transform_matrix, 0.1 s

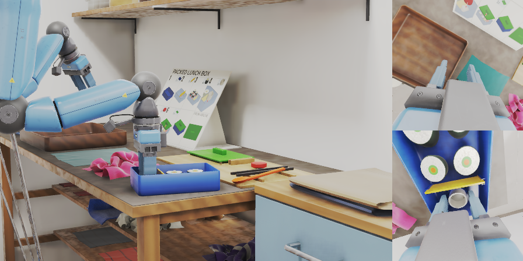R 317 -287 28, 0 0 -100, -32 -95 0, 52. L 479 402 205, 51 14 -85, 26 -97 0, 50. Base. Camera -428 -1612 344, 55 82 -13, 83 -56 -1
right matrix: 0.948 -0.319 0.002 0.317 -0.319 -0.948 -0.003 -0.287 0.002 0.002 -1.000 0.028; gripper: 0.052
left matrix: 0.818 0.260 0.513 0.479 0.219 -0.966 0.140 0.402 0.531 -0.002 -0.847 0.205; gripper: 0.050
base: 0.000 0.000 0.000

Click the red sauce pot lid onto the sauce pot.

right matrix: 0.948 -0.319 0.001 0.317 -0.319 -0.948 -0.003 -0.287 0.002 0.002 -1.000 0.038
left matrix: 0.818 0.260 0.513 0.480 0.219 -0.966 0.140 0.402 0.531 -0.002 -0.847 0.205
